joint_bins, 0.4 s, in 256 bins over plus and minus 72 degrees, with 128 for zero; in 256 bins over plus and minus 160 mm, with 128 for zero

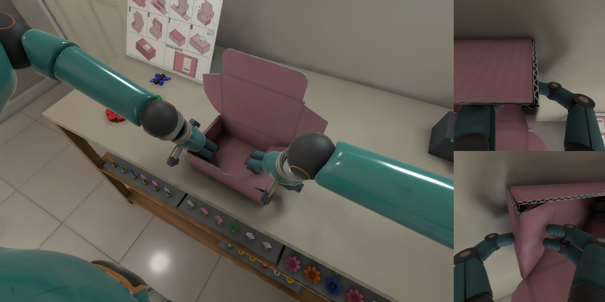R joints 107 67 -86 120 74 -55 -5, 501 -87 806, 27 30 -91, -1 95 31, 43, tips 0 -31 130, 12 32 132, -12 28 131. L joints 114 61 -98 122 56 -65 0, 517 115 778, 44 -5 -90, 14 99 1, 4, tips 0 14 129, 12 -9 130, -12 -7 130. Torso joints 376. Base. Camera 206 -155 1320, 49 31 -81, 48 -87 -4

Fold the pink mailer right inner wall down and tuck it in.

130 123 123 132 112 118 142 77 128 131 127 128 125 127 128 127 127 128 128 128 128 128 128 128 0 128 128 128 128 128 128 128 128 128 128 128 128 128
